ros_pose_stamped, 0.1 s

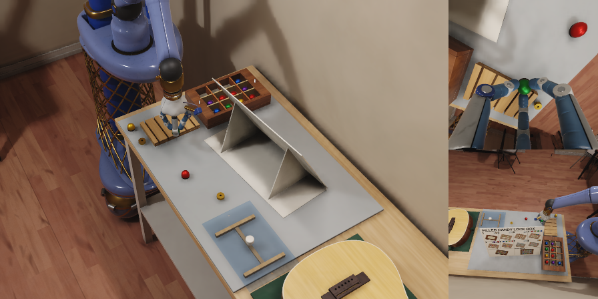R 532 -69 91, 1 -1 -100, 1 -100 1, 20, tips 0 -16 147, 17 10 146, -17 10 146. Base. Camera 1756 -648 1441, -57 36 -73, 53 85 0
pose: {position: {x: 0.5322, y: -0.0695, z: 0.0911}, orientation: {x: 1.000, y: 0.006, z: 0.007, w: 0.003}}
gripper: {position: 0.0204}
thumb: {thumb_x: 0.0000, thumb_y: -0.0161, thumb_z: 0.1467}
index: {index_x: 0.0166, index_y: 0.0099, index_z: 0.1461}
middle: {middle_x: -0.0165, middle_y: 0.0098, middle_z: 0.1460}
base: {forward: 0.0000, left: 0.0000, turn_left: 0.000}

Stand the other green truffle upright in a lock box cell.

pose: {position: {x: 0.4897, y: -0.0351, z: 0.1013}, orientation: {x: 1.000, y: 0.020, z: -0.001, w: 0.002}}
gripper: {position: 0.0053}
thumb: {thumb_x: 0.0000, thumb_y: -0.0122, thumb_z: 0.1452}
index: {index_x: 0.0116, index_y: 0.0069, index_z: 0.1440}
middle: {middle_x: -0.0115, middle_y: 0.0069, middle_z: 0.1439}
base: {forward: 0.0000, left: 0.0001, turn_left: 0.000}
